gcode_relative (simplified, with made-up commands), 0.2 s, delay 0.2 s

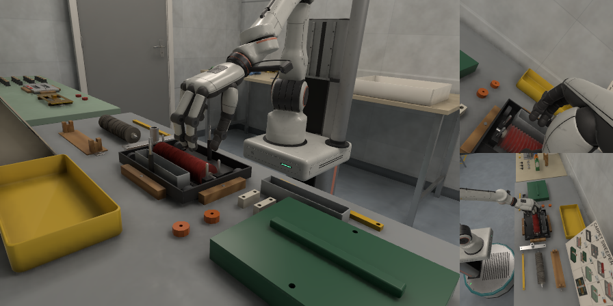R 594 157 915, 24 0 -97, 97 0 24, 53, tips 21 29 177, 34 103 178, 9 103 178, -14 57 93, -31 56 84. Camera 1016 686 1145, -65 -67 -35, -73 68 4

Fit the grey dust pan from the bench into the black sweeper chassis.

G91 G1 X-5.9 Y23.6 Z6.2 A-0.1 B1.0 C6.5 S33.9
M100 (thumb) 0.2 11.7 0.0
M100 (index) 0.0 -10.9 0.0
M100 (middle) 0.0 -9.9 0.0
